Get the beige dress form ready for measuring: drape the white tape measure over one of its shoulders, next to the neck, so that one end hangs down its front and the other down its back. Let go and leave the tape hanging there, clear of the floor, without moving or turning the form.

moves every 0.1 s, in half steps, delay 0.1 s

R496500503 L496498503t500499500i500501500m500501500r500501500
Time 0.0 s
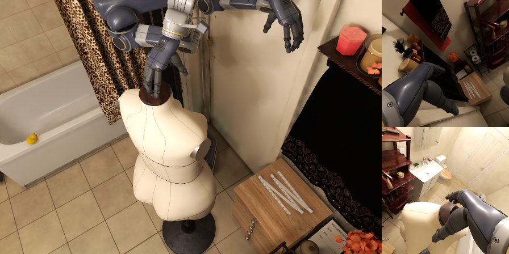C555 R474655401510599489425500433096t515488623i521606624m504606625r487607622l472604602e484668469 L560655444500600500447500585096t515512623i521394624m504394625r487393622l472396602e565662514

R498498502498500500500 L495502497500500498500t500491501i500509501m500509500r500509500l500507504
R500494500494500503500e503498506 L494510487499500496500t500488501i500513501m500512500r500512500l500509505
R502486498489500508500e506498511 L491524471501500494500t500485501i500514501m500512500r500512500l501509504
R505480495484500515500e508502513 L487536452500502490500t500487500i500512500m500512500r500512500l501510504
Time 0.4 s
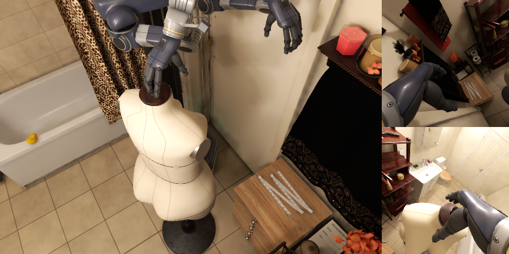C555 R474654400508599486425497433096t515488623i521606624m504606625r487607622l472604602e485668470 L560657441502600500447501585082t515502624i521406625m504404625r487403622l472403606e564662513

R509478494479498518500e511514514 L487552437501502486500t500488500i500511500m500512500r500512500l500508502
R509476496475496521500 L488570433503500481500t500495500i500504500m500506500r500505500l500509502
R512478508473492519500 L491584441504498479500t500496500i500504500m500505500r500505500
R517484525472486515500 L498592454506496477500t500495500m500501500l500503500
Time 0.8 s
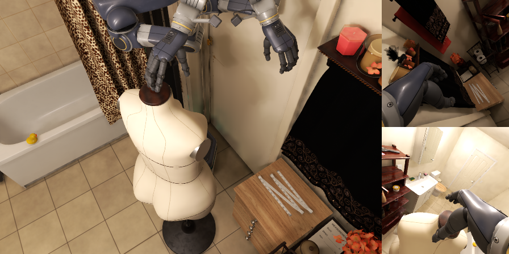C555 R476649398494595470429475434096t515488623i521606624m504606625r487607622l472604602e487671473 L558670427514599502448505585059t515490624i521417626m504415625r488415622l472414609e561667507

R520492543476480513500 L505596471508494476500t501484498i500508499m500504499r500503500
R522498557477476510500 L510598486510494478500t500496500i500503500m500502500e501542492
R524504563479474508500 L513602494510492478500t500504500i500498500e501542494
R522508563481472506500 L516602499510492478500e501546496
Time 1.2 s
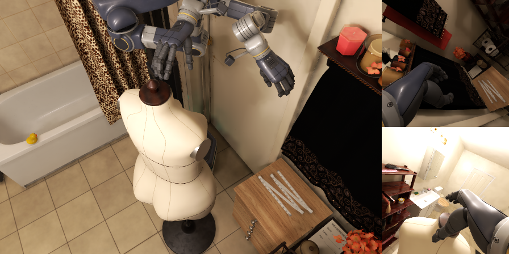C555 R481647407493587451443456430096t515488623i521606624m504606625r487607622l472604602e492683482 L561692421531595511445508583045t516481624i521422625m504419625r488418622l472416609e560677503

R521508561481472506500 L516602501511492480500e499544494
R521508561481472506500 L516604501511492482500
R519516562481472507500 L516604501511494482500
R519524562483472507500e493564550 L515602505511494484500
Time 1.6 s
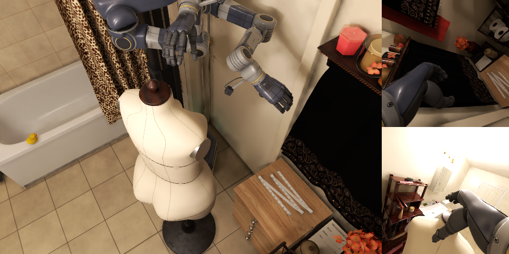C555 R487649420501578438461443427096t515488623i521606624m504606625r487607622l472604602e494696495 L566715421544587521442510581054t515487624i521418625m504419625r488418622l472416609e560687502

R517542562485470507500e483576554 L514602508510496486500e494546499
R513564563487470508500e470594550 L514600510506496489500e494544503
R511578559489474508500e455604543 L514596512505498493500e495544505
R510588553491476508500e441608535 L510594510503500495500e495544507
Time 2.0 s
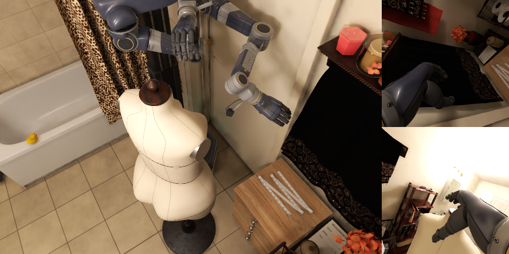C555 R492661434512571430482433428096t515488623i521606624m504606625r487607622l472604602e489714506 L570738423551581528440510579054t515487624i521418625m504419625r488418622l472416609e559698502

R507592552494476509500e428606529 L510588510504500497500
R507592550494476509500e416602521 L508586513
R507592548496478509500 L506582513502502500500
R504594546497478509500 L504578513500504502500
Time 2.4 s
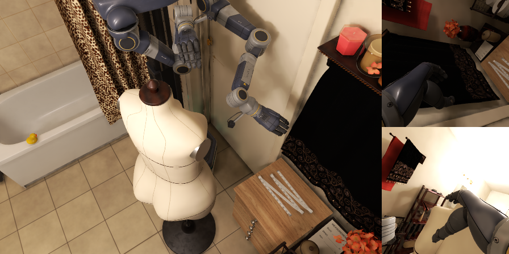C555 R494681445521567429500427431096t515488623i521606624m504606625r487607622l472604602e473738513 L573758426553579530440509580054t515487624i521418625m504419625r488418622l472416609e558707504

R501596540501478508500 L504574511
R500596535508478509500 L506570511500502502500
R499598529514478508500 L504566511500504502500
R496600525516480507500 L504562511500504502500e493524505
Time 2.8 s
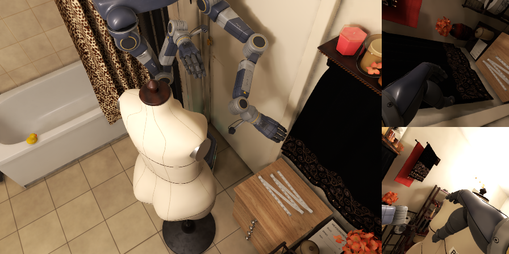C555 R496702454528570435516430431096t515488623i521606624m504606625r487607622l472604602e449755512 L574775428552580530442508581054t515487624i521418625m504419625r488418622l472416609e556716507

R496600523518480509500 L504560511500502502500e492518503
R496600523520480509500 L504556509500502502500
R496598521520480509500 L504550509500502502500
R496598521519480507500 L502546510498502502500
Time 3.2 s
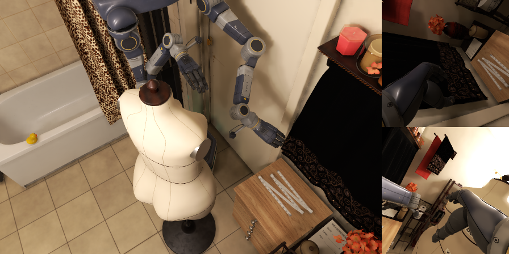C555 R496725459533580450531441426096t515488623i521606624m504606625r487607622l472604602e425762505 L575789430551581529444506582054t515487624i521418625m504419625r488418622l472416609e555721509

R492600522518482507500 L501544508498502502500
R488600523518482507500 L503542508500502502500
R482598522515482505500 L503536508500502502500
R471596519511484504500 L501534508500502502500
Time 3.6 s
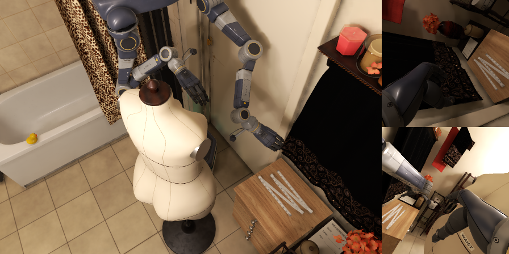C555 R494748464534588466545453424096t515488623i521606624m504606625r487607622l472604602e401760498 L576799431550582529445505583054t515487624i521418625m504419625r488418622l472416609e552725510

R463594519509486503500 L501530508
R457594518508488501500e404438473 L501526508
R455592518508490501500e416438476 L501522506500502502500
R455590518508488501500e434442483 L503518504
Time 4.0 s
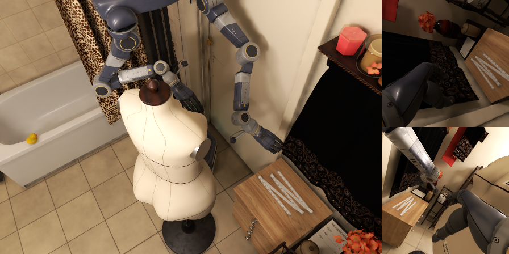C555 R485770468536590476553459426096t515488623i521606624m504606625r487607622l472604602e377748492 L577805432550582528445504584054t515487624i521418625m504419625r488418622l472416609e550728510

R453590519506488499500e446448492 L503516506
R453592519506490499500e459458497 L501512506
R457586518506490501500e472470501 L499508504
R462574515506490501500e482480503
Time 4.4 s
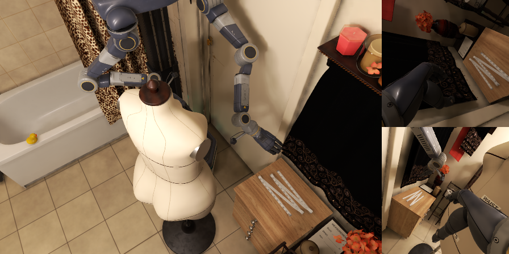C555 R475790472538591483560463429096t515488623i521606624m504606625r487607622l472604602e364736490 L577809433550582528446504584054t515487624i521418625m504419625r488418622l472416609e549729510

R472556513506494499500e490488502 L500500502
R481536509504496499500
R491518506
R496506503
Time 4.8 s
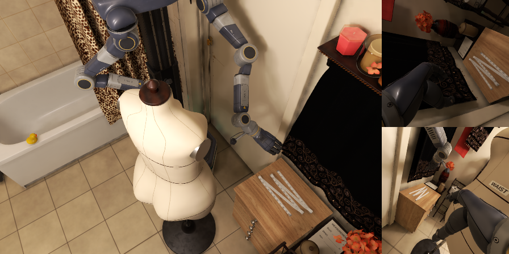C555 R470801474539592489563465431096t515488623i521606624m504606625r487607622l472604602e361733490 L577809433550582528446504584054t515487624i521418625m504419625r488418622l472416609e548729509

hold
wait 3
R500498502 L501498504
R502496502 L501498506
hold
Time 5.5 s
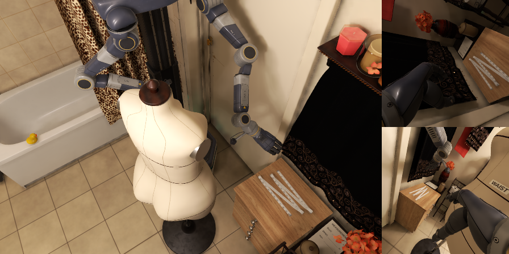C555 R469802474538592489563465431096t515488623i521606624m504606625r487607622l472604602e361733490 L577809433550582528446504584054t515487624i521418625m504419625r488418622l472416609e548729510

hold
L498498502
hold
R498502502 L498500502
R499508504e500510500 L500506502e502504498
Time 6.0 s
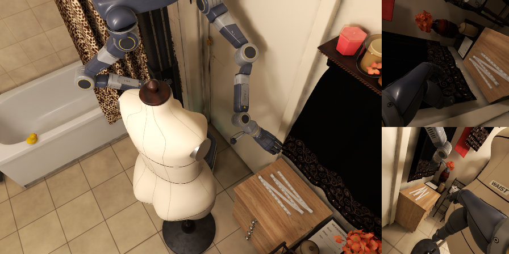C555 R470801474538592489563465431096t515488623i521606624m504606625r487607622l472604602e361733490 L577809433550582528446504584054t515487624i521418625m504419625r488418622l472416609e548729510

R501516504e500518500 L500514502e504512497
R500522502e500524500 L500520502e502522500
R500528502e500530500 L500528502e500530500
R498536502e500536500 L501536504e500538500
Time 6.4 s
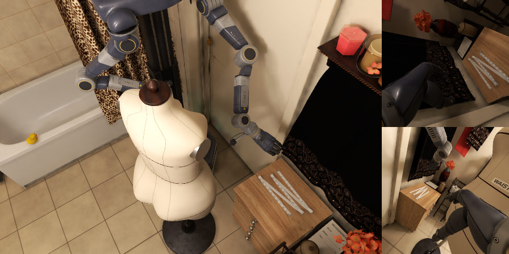C555 R470805474538592489563465431096t515488623i521606624m504606625r487607622l472604602e361736490 L577812433550582528446504584054t515487624i521418625m504419625r488418622l472416609e549732509

R498542502e502542500 L498542502e498542500
R498548502e502546500 L498548502e496544499
R500552502e504548501 L498552502e491548497
R500548502e504546501 L500548502e494546499
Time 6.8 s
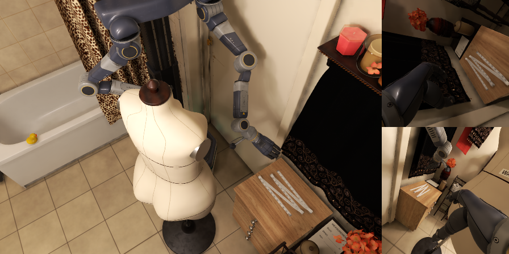C555 R469815474538592488563465431096t515488623i521606624m504606625r487607622l472604602e362746490 L577822433550582528446504584054t515487624i521418625m504419625r488418622l472416609e548741509

R500542502e502544500 L500542502e500542500
R500542502e502544500 L500540502498500500500e500542500
R500542502e502542500 L500540502e498542500
R500538502e500540500 L500538502e500540498
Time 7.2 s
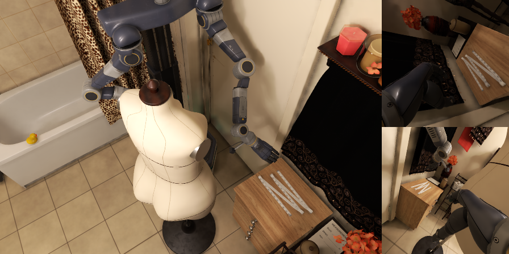C555 R470825474538592489563465431096t515488623i521606624m504606625r487607622l472604602e362756491 L577833433549582528446504584054t515487624i521418625m504419625r488418622l472416609e548751509

R498538502e500542500 L498538502e500540498
R498542502e500542500 L498540502e498542498
R500540502e502542500 L500540502e498540498
R500536502e502540498 L500536502e500538500
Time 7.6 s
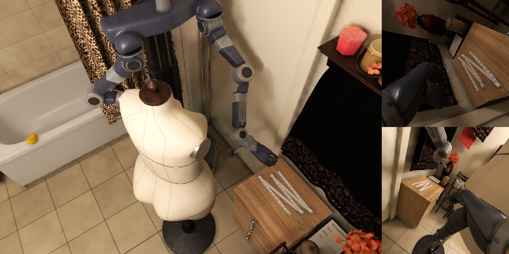C555 R469835474538592488563465431096t515488623i521606624m504606625r487607622l472604602e362765491 L577842433549582528446504584054t515487624i521418625m504419625r488418622l472416609e548761509

R500540502e502540500 L500538502e498540498
R498540502e502540500 L500538502e498540498
R498538502e500540500 L498538502e500540500
R500540502e500542500 L500540502e500540498
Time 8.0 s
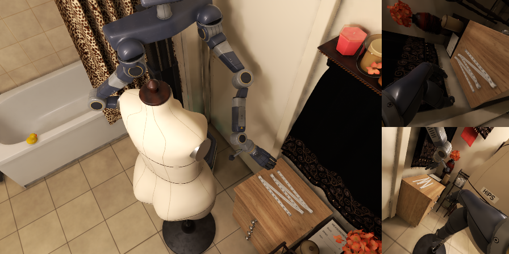C555 R470844474538592488563465431096t515488623i521606624m504606625r487607622l472604602e362774491 L577851433549582528446504584054t515487624i521418625m504419625r488418622l472416609e548769509

R500540502e502542500 L500538502e500540500
R500540502e502542500 L500538502e498540500
R498538502e500540500 L501538504e498540500
R498536502e500540500 L498536502e500538500
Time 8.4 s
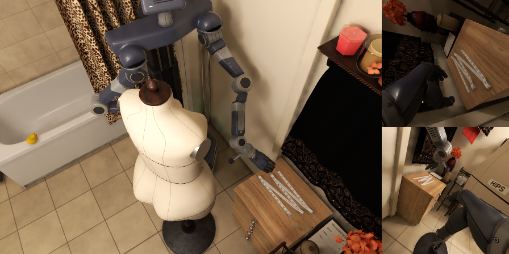C555 R470853474538592489563465431096t515488623i521606624m504606625r487607622l472604602e362783491 L577860433549582528446504584054t515487624i521418625m504419625r488418622l472416609e548779509

R500538502e500540500 L498536502e500540498
R500540502e502542500 L500538502e498540498
R500538502e502540500 L500540502e498540498
R500538502e500540498 L500538502e500540498
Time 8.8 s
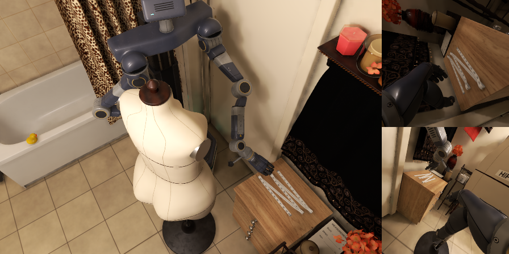C555 R470861474538592489563465431096t515488623i521606624m504606625r487607622l472604602e362792491 L577869433549582528446504584054t515487624i521418625m504419625r488418622l472416609e548787509

R498540502e500542498 L500538502e500540500
R498542502e500542500 L500540502e498542498
R500540502e502542500 L498540502e498540498
R500538502e502540500 L498538502e500540500
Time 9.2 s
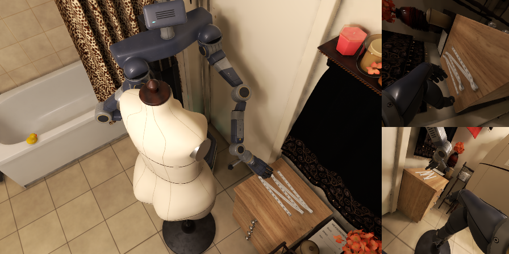C555 R469871474538592488563465431096t515488623i521606624m504606625r487607622l472604602e362801490 L577878433549582528446504584054t515487624i521418625m504419625r488418622l472416609e548797509

R500538502e500542500 L500538502e498540500
R500538502e500540500 L500538502e500540500
R500532502e500538498 L500532502e504538501
R500524502e497534496 L500524502e507534503
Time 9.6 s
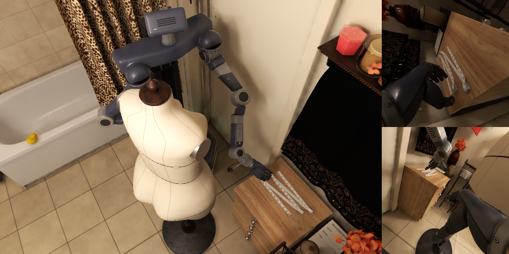C555 R470879474538592489563465431096t515488623i521606624m504606625r487607622l472604602e362810490 L577887433549582528446504584054t515487624i521418625m504419625r488418622l472416609e548806509

R500518500e498524498 L500516502e504524501
R498512500e500512500 L500510502e500512498
hold
hold
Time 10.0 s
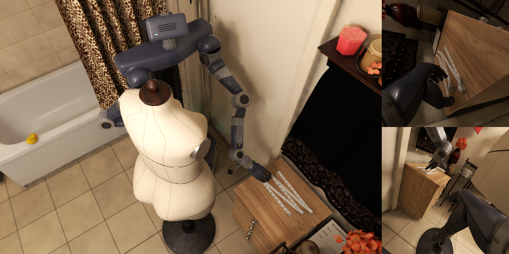C555 R470884474538592489563465431096t515488623i521606624m504606625r487607622l472604602e361815490 L577891433549582528446504584054t515487624i521418625m504419625r488418622l472416609e549811510

L498500502
R500500502
hold
L500506502t500495500i500505500m500505500r500505500l500505500
L501524504499504504500
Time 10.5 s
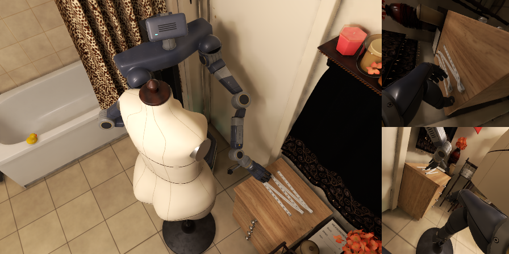C555 R470884474538592489563465431096t515488623i521606624m504606625r487607622l472604602e361815490 L577892433549582528446504584054t515487624i521419625m504419625r488418622l472417609e549811510

L501540506497504507500t500495500i500505500m500505500r500505500l500504500
L501544506497502505500t500496500i500505500m500505500r500505500l500505500
L501540504498502502500t500497500i500505500m500505500r500505500l500505500
L500528502498502500500t500497500i500505500m500505500r500505500l500505500
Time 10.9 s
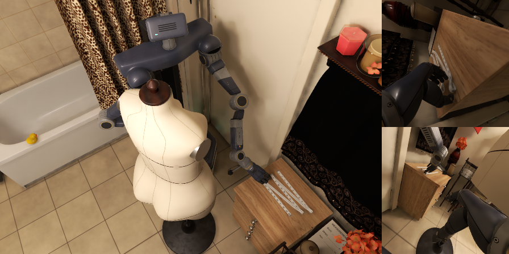C555 R470884474538592489563465431096t515488623i521606624m504606625r487607622l472604602e361815490 L577900434547585525448503585041t515481624i521426625m504426625r488425622l472424609e546814510

L498516502t500497500i500505500m500505500r500505500l500505500
Lt500496500i501504500m500505500r500505500l500505500
Lt500496500i501505500m500505500r500505500l500505500
L499512506t500496500m500505500r500505500l500505500
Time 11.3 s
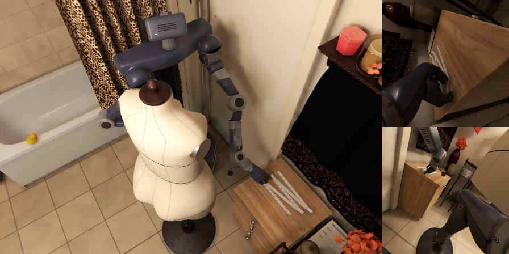C555 R469884474538592488563465431096t515488623i521606624m504606625r487607622l472604602e361815490 L578902433548584524448505585033t515478624i520429625m504432625r488431622l472430609e543815509

Lt500496500i501505500m500505500r500505500l500505500
Lt500495500i501505500m500505500r500505500l500505500
Lt500495500i501505500m500505500r500505500l500506500
Lt500495500i501506500m500505500r500505500l501506500
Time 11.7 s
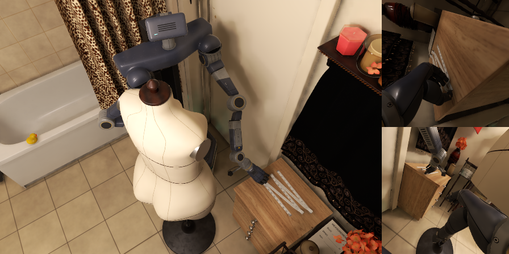C555 R469884474538592489563465431096t515488623i521606624m504606625r487607622l472604602e361815490 L578902433548584523448506586024t515473624i520431626m504439625r488438622l472436609e543815509

Lt500495500i501507500m500505500r500505500l501506500
L497512509t500495500i501508499m500505500r500505500l500506500
Lt500495500i501509499m500505500r500505500l500505500
Lt500495500i501510499m500505500r500505500l500506500
